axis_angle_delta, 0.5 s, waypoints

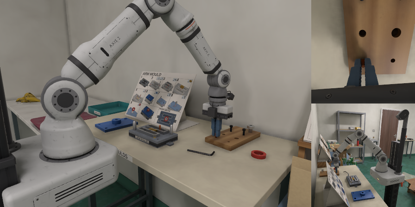R 574 -210 39, 0 0 -100, -8 -100 0, 6. Camera -190 -587 344, 71 67 -21, 68 -73 -2

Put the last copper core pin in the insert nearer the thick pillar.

position: -1.9 3.0 7.4; rotation: -0.41 -0.91 -0.05 0.1; gripper: 0.0
